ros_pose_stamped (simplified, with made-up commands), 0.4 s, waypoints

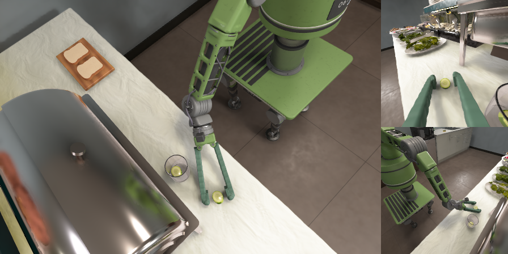R 350 -803 25, 72 -44 -53, -52 -85 0, 60. Camera 507 -902 927, -41 21 -89, 66 74 -14
pose: {position: {x: 0.3500, y: -0.8031, z: 0.0246}, orientation: {x: 0.842, y: -0.237, z: 0.467, w: 0.132}}
gripper: {position: 0.0602}

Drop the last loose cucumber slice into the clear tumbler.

pose: {position: {x: 0.3498, y: -0.8031, z: 0.0271}, orientation: {x: 0.843, y: -0.234, z: 0.464, w: 0.137}}
gripper: {position: 0.0502}
